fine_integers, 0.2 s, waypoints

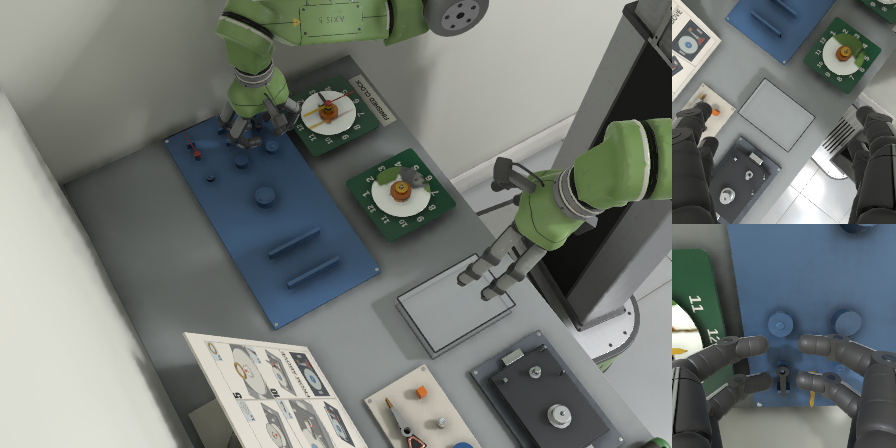R 530 -241 21, 0 0 -100, 99 13 0, 23, tips 18 -20 130, 18 19 130, -18 18 130, -18 -19 130. L 347 164 212, 31 -28 -91, -71 -70 -2, 126, tips 18 74 147, 18 -74 147, -18 -74 147, -18 74 147. Base. Camera 718 499 1054, -20 -45 -87, -92 39 1
53009,-24140,2121,-20637,-23636,-28,2281,1840,-1954,13033,1842,1926,13022,-1842,1840,13031,-1842,-1852,13036,34705,16368,21221,27050,-11320,6019,12610,1842,7401,14657,1842,-7409,14653,-1842,-7409,14653,-1842,7409,14653,0,0,0

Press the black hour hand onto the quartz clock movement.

52930,-24118,1639,-20638,-23638,-19,2292,1841,-1985,13039,1842,1948,13018,-1842,1821,12997,-1842,-1796,12968,34628,16367,21240,27047,-11317,6018,12610,1842,7402,14656,1842,-7409,14653,-1842,-7409,14653,-1842,7410,14652,10,-3,1
